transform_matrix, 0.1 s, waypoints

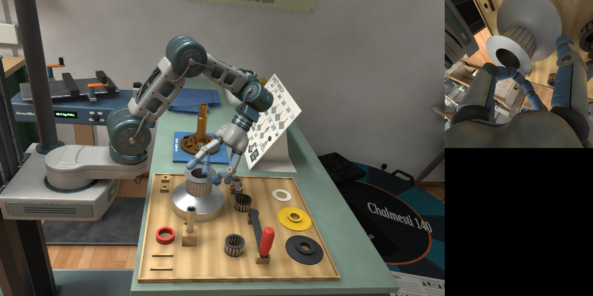R 467 -47 994, -47 -35 -81, 61 -79 -1, 20, tips 0 -19 157, 97 0 156, 0 20 157, -98 0 155. Base. Camera 374 -851 1550, 13 86 -50, 99 -9 10
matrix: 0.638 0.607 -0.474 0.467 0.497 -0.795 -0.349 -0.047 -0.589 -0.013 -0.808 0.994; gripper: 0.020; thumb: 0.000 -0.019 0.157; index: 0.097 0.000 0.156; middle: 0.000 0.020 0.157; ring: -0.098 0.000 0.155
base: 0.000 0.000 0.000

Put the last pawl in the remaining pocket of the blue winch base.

matrix: 0.628 0.613 -0.479 0.466 0.493 -0.790 -0.365 -0.049 -0.602 -0.007 -0.798 0.989; gripper: 0.005; thumb: 0.000 -0.013 0.154; middle: 0.000 0.011 0.153
